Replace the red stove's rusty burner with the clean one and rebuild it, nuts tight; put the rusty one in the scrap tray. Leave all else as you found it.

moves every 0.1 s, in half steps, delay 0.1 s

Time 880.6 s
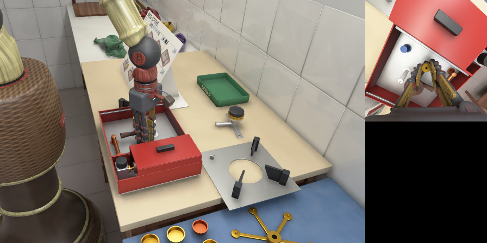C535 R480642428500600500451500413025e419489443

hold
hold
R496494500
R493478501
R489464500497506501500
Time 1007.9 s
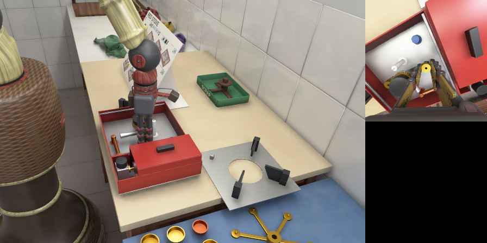C535 R479645428500600500497500400024e420490444

R498496504500500500506
hold
hold
R497498501501496498500
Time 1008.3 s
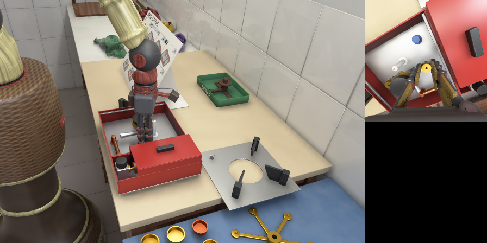C535 R479644428500600500497500400030e420490444

R498498499501458498500
R498496499500412500500
R499496502500384500500
R499496502500378500500
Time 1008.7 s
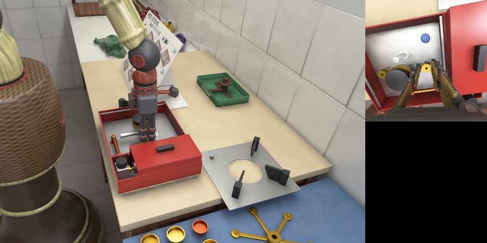C535 R479644428500600500547500412030e420490443

R497498501500376500500
R497496501500376500500
R497496501500376500500
R497496501500376500500
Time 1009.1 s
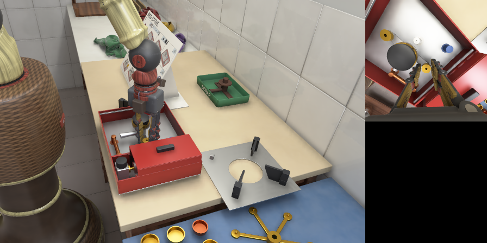C535 R479644428500600500598500482030e420490443

R497496501500376500500
R497498501500378500500
R497496501500378500500
R497496501500376500500
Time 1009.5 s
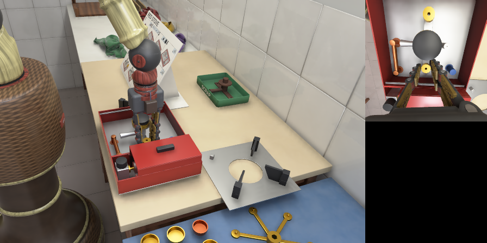C535 R479645428500600500576500565030e420490443

R497496501500376500500
R497498501500378500500
R497498501500378500500
R495498502500376500500
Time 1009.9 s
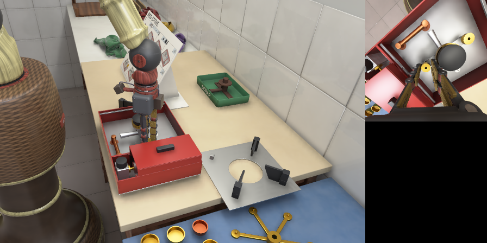C535 R480644427500600500498500600030e420490443

R494498504500376500500
R497496501501376498500
R499496502500376500500
R497498501498376499500
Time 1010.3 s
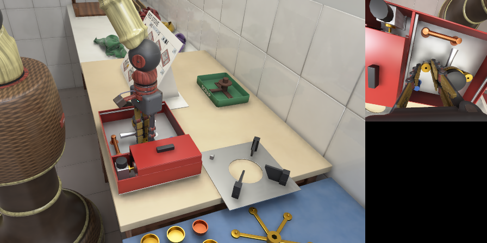C535 R479644428500600500421500561030e420490443

R497498503498376499500
R497496501500376500500
R497496501500376500500
R499496502500378500500
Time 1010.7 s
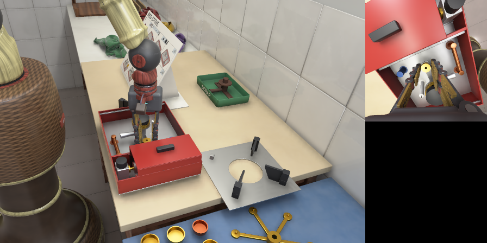C535 R479645428500600500403500476030e420490443

R497496501500378500500
R499496502500380500491
R497496501500416500500
R497496501501464498500
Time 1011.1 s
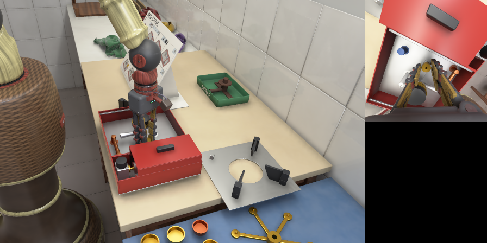C535 R479645428500600500448500414029e420490444

hold
R497496501500500500500
hold
R497496501500504500495
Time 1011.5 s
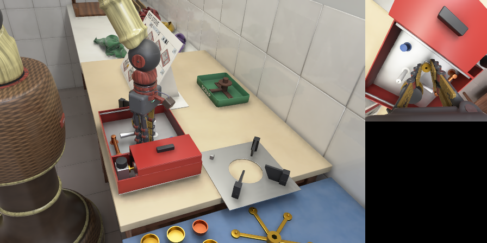C535 R479645428500600500451500413025e420490444

R497496501500540500500
R497498501500588500500
R497498501500616500500
R497498501500622500500
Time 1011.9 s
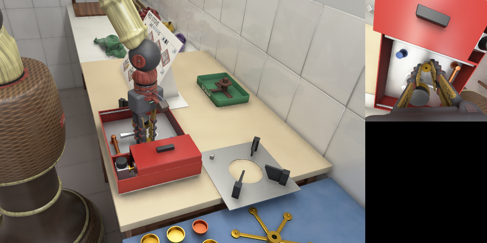C535 R479645428500600500414500449024e420490443

R497498501500622500500
R497498501500624500500
R497498501500624500500
R496498500500624500500
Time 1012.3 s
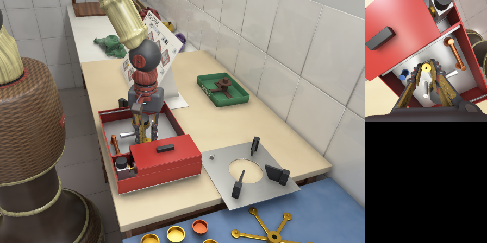C535 R480645428500600500406500534024e420490443

R495498502500624500500
R495498502500624500500
R495498502500622500500
R495498502500622500500
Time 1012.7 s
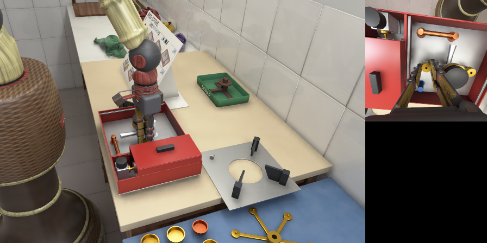C535 R480645427500600500468500595024e420490443

R496498505500624500500
R496498505500624500500
R496498505500624500500
R496498505500624500500
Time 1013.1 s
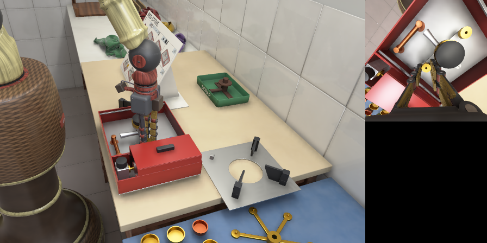C535 R479645427500600499553500585024e420490444

R496498505500624500500
R498498505501622498500
R498498505501622498500
R498498504501624498500
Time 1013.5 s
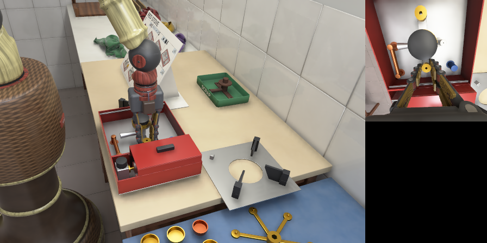C535 R479645427500600499599500512024e420490444

R498498504503624499500
R498498504503624499500
R498498504500624500500
R498498504500624500500
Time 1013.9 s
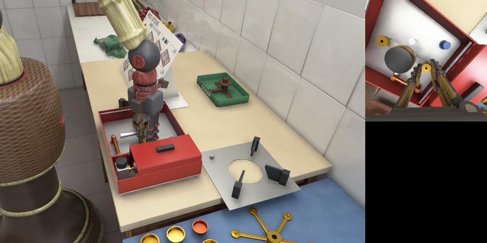C535 R479645428500600500571500430024e420490443

R498498504500622500500
R499498502501620498500
R499498502500584500500
R499498502500536500500
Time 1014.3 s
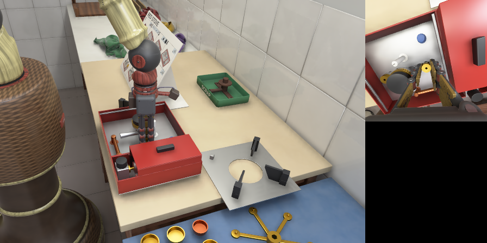C535 R479645428500600500501500400024e420490443

hold
hold
R499498502501500498510
R497498501501500498506
hold
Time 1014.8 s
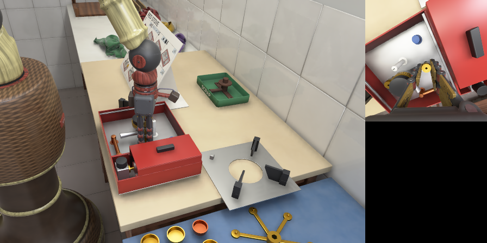C535 R479645428500600500497500400024e420490443

hold
hold
R499496502
R499494502500482500500
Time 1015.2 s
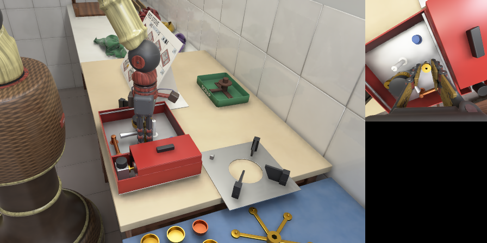C535 R479645428500600500497500400030e420490443

R499494502500440500500
R497496501498404499500
R497498501498390499500
R497498501500388500500
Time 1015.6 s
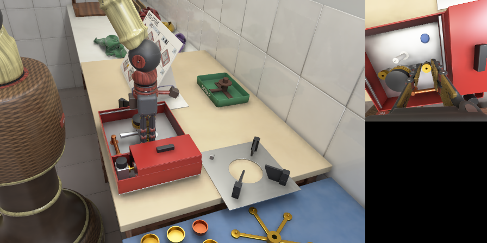C535 R479645428500600500544500410030e420490444

R497496501500386500500
R498496499500386500500
R497496501500386500500
R497496501500388500500
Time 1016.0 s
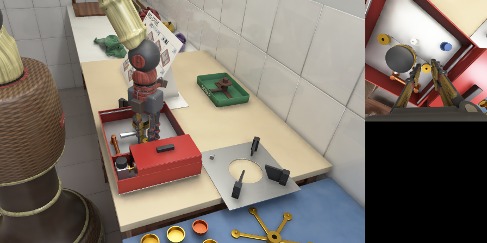C535 R479645428500600500596500471030e420490443

R497496501500388500500
R499498502500386500500
R499498502500386500500
R497496501500386500500
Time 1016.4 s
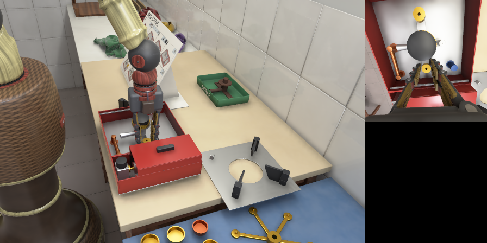C535 R479645428500600500587500550030e420490443

R497496501500386500500
R497496501500386500500
R497498501498388499500
R497498501500404500486
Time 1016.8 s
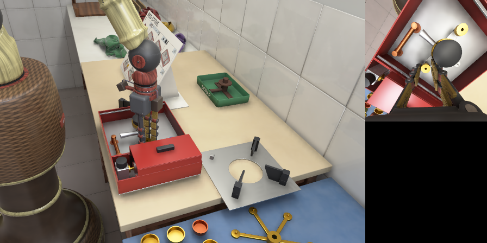C535 R480645428500600500523500597030e420490443

R494498504500446500500
R494496504500482500500
R495496502
hold
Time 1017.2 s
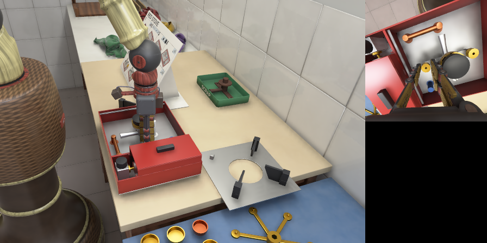C535 R479645428500600500488500599028e420490443

hold
hold
hold
hold
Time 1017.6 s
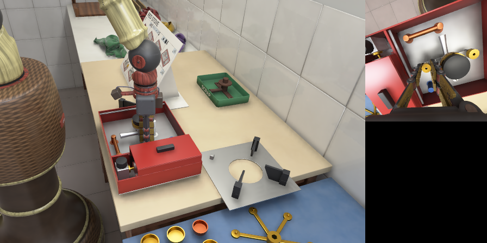C535 R479645427500600500488500599024e420490443

R498496505500500500490
R498496505500518500500
R498496505500560500500
R498496504500596500500
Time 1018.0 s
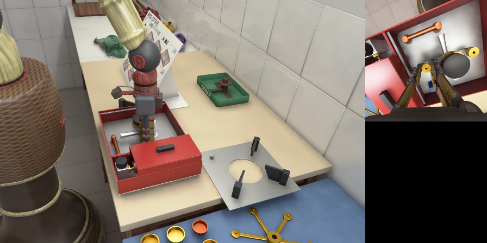C535 R479645427500600500506500600024e420490443

R498498504500612500500
R498498504500614500500
R498498504500614500500
R498498504500614500500
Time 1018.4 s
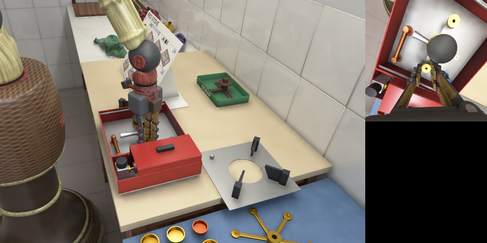C535 R479645427500600500575500566024e420490443

R498498504500616500500
R498498504500616500500
R498498504500616500500
R498498504500614500500
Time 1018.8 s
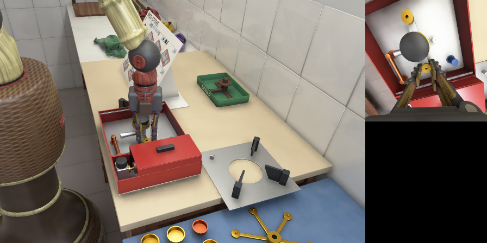C535 R479645428500600500599500490024e420490443

R498498504500614500500
R499498502500598500500
R499498502500558500500
hold
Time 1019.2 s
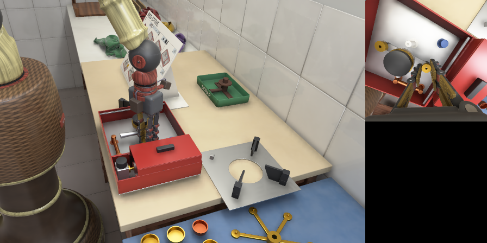C535 R479645428500600500574500433024e420490443

hold
R497496501500504500511
hold
hold
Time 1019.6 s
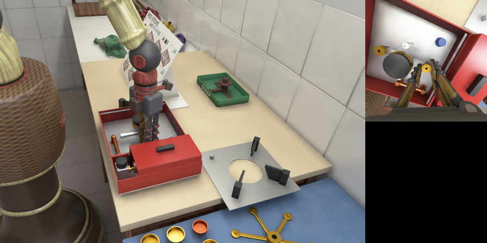C535 R479645428500600500573500432024e420490443

hold
hold
hold
hold
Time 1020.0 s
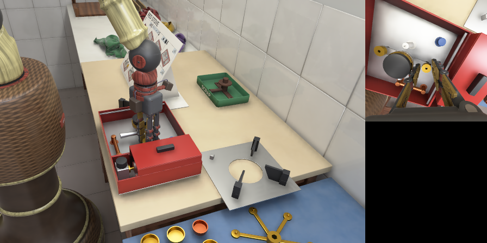C535 R479645428500600500572500431035e420490443

hold
R499478502
R497454501
R497424501
R502410501500494500486
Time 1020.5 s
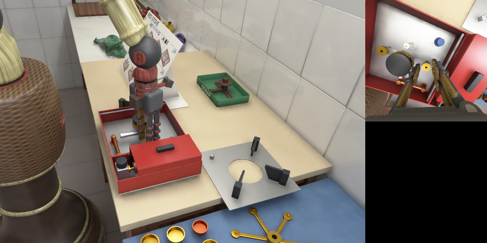C535 R479639428500600500572500431035e415485445

R527424499498468499500
R556454496498438499500
R581482494497414501500
R595494492497400501500
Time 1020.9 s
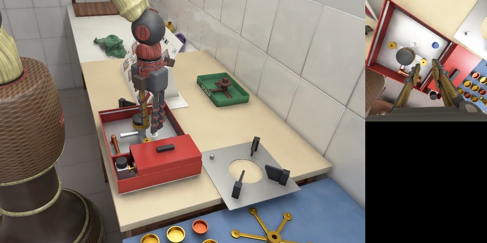C535 R487626427501600499590499455034e416484446

R596498490496394498500
R594496489497394497500
R594494491497394497500
R594496491497394497500
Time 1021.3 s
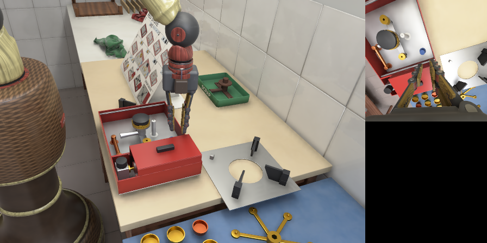C535 R505626425501600498598499520021e425490445

R588504493495394498500
R579516493495400498500
R563534497497424497500
R543550497499456497500
